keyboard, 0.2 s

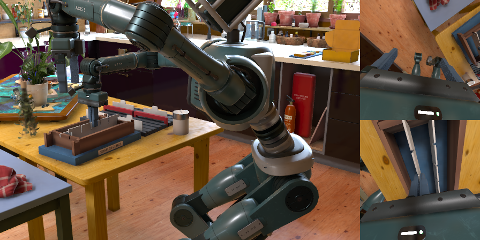R -318 467 1488, -1 100 -1, -82 -1 58, 2. L -294 234 1104, 0 100 0, 0 0 100, 110. Base. Camera 564, 0 29 96, 100 0 0

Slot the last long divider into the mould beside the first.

R> f7 x2
